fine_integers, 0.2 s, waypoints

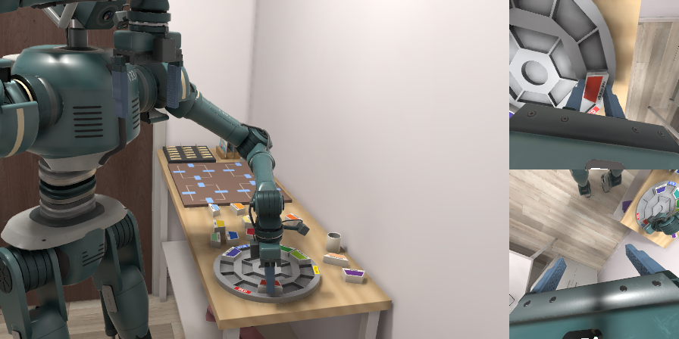R 336 -105 503, 0 0 -100, 0 100 0, 110. L 416 226 35, 8 5 -100, 58 -82 1, 33. Base. Camera 940 -722 683, -50 81 -32, 83 55 7
33640,-10500,50342,9,31415,-2,11000,41650,22637,3549,-29700,-9464,-1420,3342,0,0,0

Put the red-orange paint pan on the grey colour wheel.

33651,-10499,50346,6,31414,-6,11000,41664,22669,3188,-29699,-9464,-1426,2882,1,-2,0
